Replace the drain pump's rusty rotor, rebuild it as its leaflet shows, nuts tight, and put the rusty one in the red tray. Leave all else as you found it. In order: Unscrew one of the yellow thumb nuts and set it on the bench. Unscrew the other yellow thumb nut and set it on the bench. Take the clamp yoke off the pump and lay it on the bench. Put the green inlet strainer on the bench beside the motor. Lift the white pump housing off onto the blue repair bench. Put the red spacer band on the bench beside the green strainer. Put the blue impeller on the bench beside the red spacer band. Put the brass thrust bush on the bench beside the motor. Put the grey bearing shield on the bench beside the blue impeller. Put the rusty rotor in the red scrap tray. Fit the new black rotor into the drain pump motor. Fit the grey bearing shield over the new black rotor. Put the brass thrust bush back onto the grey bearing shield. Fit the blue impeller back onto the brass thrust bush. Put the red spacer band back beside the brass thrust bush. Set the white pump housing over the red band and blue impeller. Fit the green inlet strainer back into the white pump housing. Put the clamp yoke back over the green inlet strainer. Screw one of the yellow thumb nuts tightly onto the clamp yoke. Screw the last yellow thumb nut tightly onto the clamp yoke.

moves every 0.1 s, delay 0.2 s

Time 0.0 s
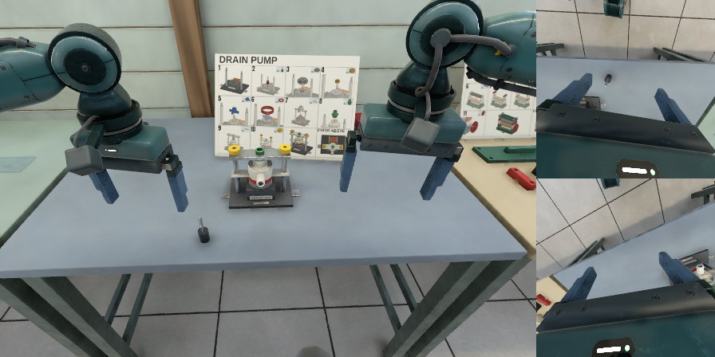C539 R546568327500600500401500515110e607524285 L452577327500600500401500515110e386532293 E509539

hold
B504502502
B514505509
B527511517
B539516524
B548520530
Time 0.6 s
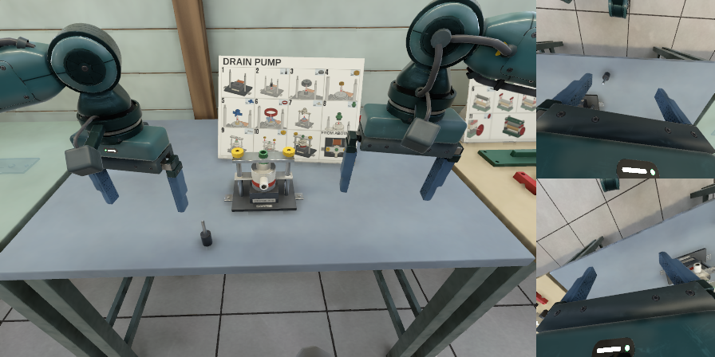C539 R545568327500600501401500515110e607524283 L452576327500600500401500515110e386533293 E509539

B554523534
B554523534
B552522532
B546519529
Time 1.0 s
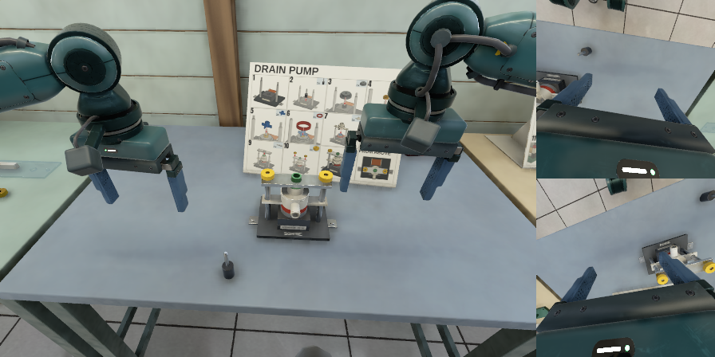C539 R545568327500600500401500515110e608524280 L452577327500600500401500515110e387532291 E509539

B536515523
B524510515
B510504507
hold
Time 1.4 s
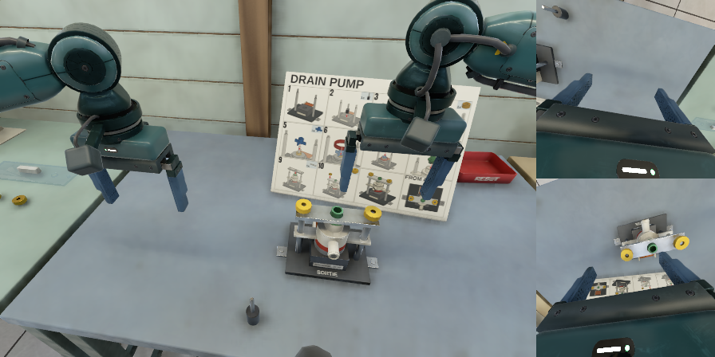C539 R546568326500600500401500515110e608524282 L452577326500600500401500515110e387532292 E509539

hold
hold
hold
hold
